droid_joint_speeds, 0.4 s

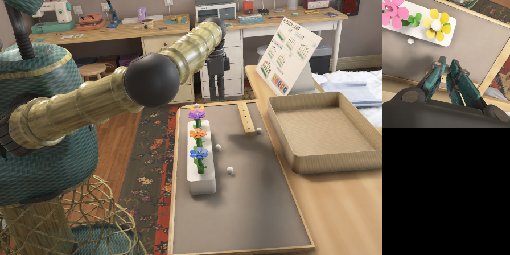R joints 115 26 80 105 111 86 -104, 663 37 159, 1 1 -100, 0 100 1, 13. Torso joints 506. Base. Camera 616 -1110 673, -4 87 -49, 100 0 -9

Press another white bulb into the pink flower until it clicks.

[0.13, 0.35, 0.07, 0.33, 0.10, 0.12, 0.01, 1.00, 0.001, 0.000, 0.000, 0.000]
